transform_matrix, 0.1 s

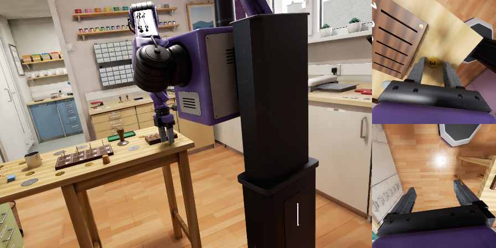R 353 -381 266, 0 0 -100, 0 100 0, 94. L 433 75 22, 0 0 -100, -98 -18 0, 48. Base. Camera -514 511 366, 84 -48 -26, -53 -84 -14
right matrix: -1.000 0.000 0.000 0.353 0.000 1.000 0.000 -0.381 0.000 0.000 -1.000 0.266; gripper: 0.094
left matrix: 0.179 -0.984 -0.001 0.433 -0.984 -0.179 -0.001 0.075 0.001 0.001 -1.000 0.022; gripper: 0.048
base: 0.000 0.000 0.000

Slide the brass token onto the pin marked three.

left matrix: 0.191 -0.982 -0.001 0.434 -0.982 -0.191 -0.001 0.075 0.001 0.001 -1.000 0.016
